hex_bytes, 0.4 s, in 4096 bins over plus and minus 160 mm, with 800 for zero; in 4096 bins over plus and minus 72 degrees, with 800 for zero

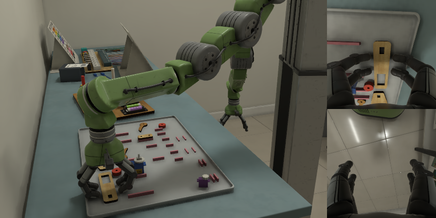R 362 794 1720, 0 100 0, -100 0 -6, 126, tips 18 -74 147, 18 74 147, -18 74 147, -18 -74 147. L -155 492 712, -1 100 0, -96 0 -28, 43, tips 18 29 130, 18 -30 130, -18 -30 130, -18 29 130. Base. Camera 1314, -1 36 93, 100 3 0

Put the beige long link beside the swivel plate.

800800800800800800000800800800800800800800800800800800800805800804800800800C678007C67F580082A7FE80082D8008007CD801800800800
